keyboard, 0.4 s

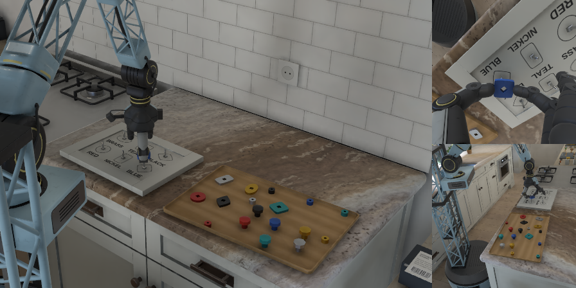R -207 931 1666, -1 100 5, -17 -5 98, 34, tips 0 -30 158, 30 110 168, 0 27 160, -30 109 168. Camera 1913, 1 47 88, 100 -2 0

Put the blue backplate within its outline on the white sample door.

> f5 x15
